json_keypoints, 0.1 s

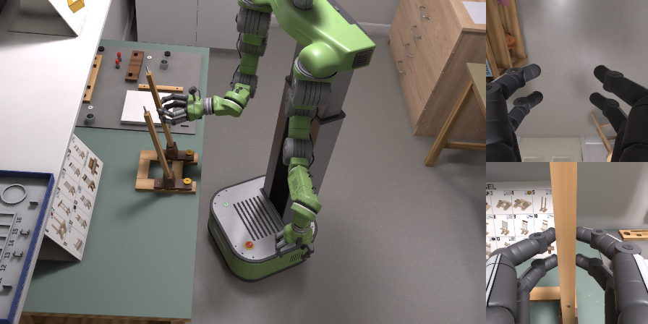R 484 -71 261, 88 -43 -20, -44 -90 0, 16, tips 18 -17 145, 18 15 146, -18 15 146, -18 -17 146. L 241 504 44, 0 0 -100, -88 47 0, 59, tips 19 38 146, 18 -38 146, -18 -38 146, -18 38 146. Base. Camera 945 1208 1579, -36 -55 -76, -89 44 10
{"right": {"points": [378.8, -20.0, 285.2, 492.2, -55.4, 261.0, 476.7, -87.4, 261.1], "thumb": [18.3, -16.5, 145.4], "index": [18.4, 15.0, 145.6], "middle": [-18.4, 15.0, 145.7], "ring": [-18.4, -16.5, 145.7]}, "left": {"points": [241.4, 504.2, 163.8, 205.9, 522.4, 43.9, 276.2, 485.2, 43.8], "thumb": [18.8, 37.7, 146.4], "index": [18.4, -37.8, 146.4], "middle": [-18.4, -38.3, 146.4], "ring": [-18.4, 37.6, 146.3]}, "base": [0.0, 0.0, 0.000]}

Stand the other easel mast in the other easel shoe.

{"right": {"points": [378.9, -19.9, 282.1, 489.3, -61.8, 258.2, 480.2, -80.6, 258.1], "thumb": [18.3, 5.9, 134.4], "index": [18.4, -16.4, 129.1], "middle": [-18.4, -17.0, 127.7], "ring": [-18.4, 16.4, 127.5]}, "left": {"points": [241.3, 504.2, 163.8, 205.6, 522.5, 43.9, 276.3, 485.1, 43.8], "thumb": [18.8, 37.9, 146.5], "index": [18.4, -38.6, 146.5], "middle": [-18.4, -38.7, 146.5], "ring": [-18.4, 38.3, 146.5]}, "base": [0.0, -0.1, 0.000]}
